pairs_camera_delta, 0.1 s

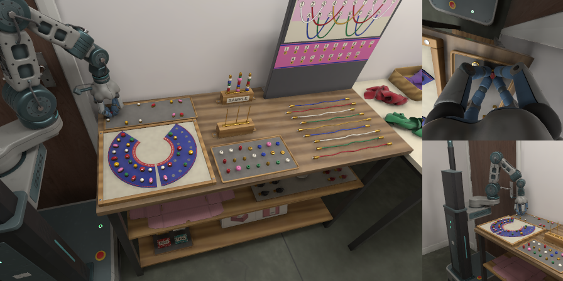R -422 -124 1103, -7 66 74, 26 -71 66, 13, tips 0 -17 157, 18 0 157, 0 15 158, -15 0 157. Base. Camera 787, 7 -67 -74

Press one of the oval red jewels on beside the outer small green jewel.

position x=+1 y=-5 z=-5 rotation rx=-0.2 ry=+0.0 rz=+0.0 grip=-2 thumb thumb_x=+0 thumb_y=+1 thumb_z=+0 index index_x=-2 index_y=+0 index_z=-1 middle middle_x=+0 middle_y=-1 middle_z=+0 ring ring_x=+1 ring_y=+0 ring_z=-1 | base forward=+0 left=+0 turn_left=+0.0
